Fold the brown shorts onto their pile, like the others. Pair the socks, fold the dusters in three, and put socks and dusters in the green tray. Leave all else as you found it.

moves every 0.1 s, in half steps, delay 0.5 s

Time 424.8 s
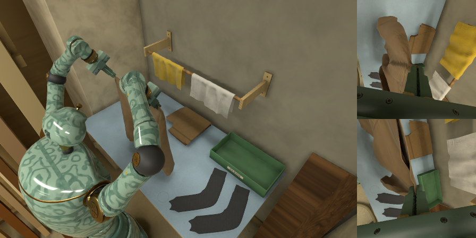C545 R471657430532586539562450561004e473629341 L411653488550585519562450560002e332656492

hold
hold
R484500480497502502500e506506495 L485500478498500504500
R468500457492502506500e517512489 L471500457495498509500
R452502433489500512500e518512481 L458500434490498513500
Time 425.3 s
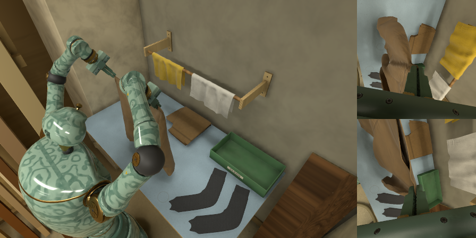C545 R471657430532586539562450561004e473629341 L411653488550585519562450560002e332656492

R441502419486500514500e515512478 L449500420488500517500
R438504419484500515500e511510478 L445502418487500518500
R440506425482500517500e513510484 L447504424487500518500
R445508428482500517500e510508487 L449508430487500518500
R449508433482500517500 L455508434487500518500
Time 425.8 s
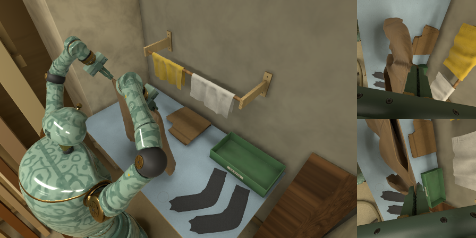C545 R465657422528589535564456563004e476630339 L406653480545588516564456563002e331654491

R453508438482500517500 L460508440485500520500
R456508445482500517500 L462508446485500520500e498488491
R461510454482500517500 L465510453485500520500e498492494
R466512461482500517500 L472510461485500517500
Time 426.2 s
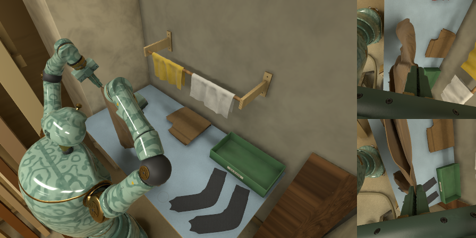C545 R453659406518595524568470567004e479633334 L395655464533594508569470566002e329650488

R475512469482500517500 L478512469485500517500
R481514477484500515500 L484516477488498517500e504502502
R486526486487500510500 L488526484491500515500e495506504
R488542489489500506500 L488538489495500509500e496518511
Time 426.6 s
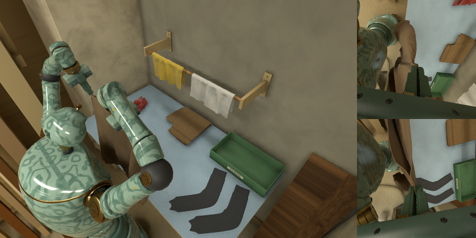C545 R445661394507599513571486569004e479634332 L387657453520598498571487569002e329648487

R491558492492500503500 L490554490496500508500e496532521
R492572493492500503500 L492568493498500507500e499540524
R495578494492500503500 L493574495496500508500e497542522
R496578495492500503500 L495574497e495542519
